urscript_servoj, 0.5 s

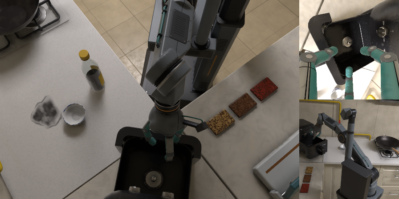R joints -90 46 34 -21 89 17, 43 718 250, -8 42 -90, 70 66 25, 58, tips 0 -37 147, 32 18 146, -32 19 146. Torso joints 488. Camera 59 868 954, 6 -37 -93, -99 -15 -1
servoj([-1.5650, 0.8038, 0.5929, -0.3695, 1.5528, 0.3007])
rq_move(152)
set_thumb([0.000, -0.037, 0.147])
set_index([0.032, 0.018, 0.146])
set_middle([-0.032, 0.019, 0.146])
set_torso([0.488])

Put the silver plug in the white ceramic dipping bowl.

servoj([-1.5416, 0.9393, 0.5019, -0.3358, 1.4936, 0.2943])
rq_move(151)
set_thumb([0.000, -0.037, 0.146])
